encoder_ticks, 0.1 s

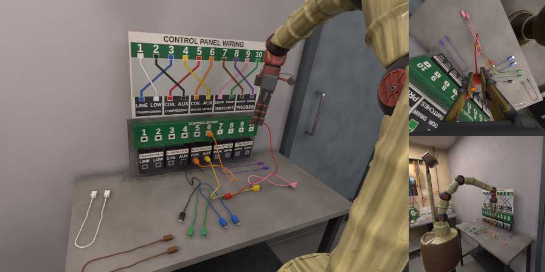R joints 11 17 18 79 5 65 -78, 660 -93 323, 4 8 -100, -91 41 -1, 18. Torso joints 264. Base. Camera -116 371 612, 87 -28 -40, -27 -96 8
2169,2241,2248,2945,2110,2786,1156,18,264,0,0,2048

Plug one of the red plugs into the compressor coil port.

2200,2244,2205,2895,2118,2872,1181,0,264,0,0,2048
